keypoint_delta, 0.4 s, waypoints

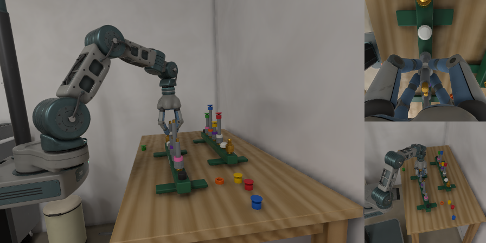R -62 179 887, -1 100 0, 80 1 -60, 25, tips 0 -21 157, 22 0 157, 0 23 157, -22 0 157. Base. Camera 1150, -1 16 99, 100 6 0

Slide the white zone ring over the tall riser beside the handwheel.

R499544499512501492489501509t500508497i489500495m500487495r513500495 B500500500
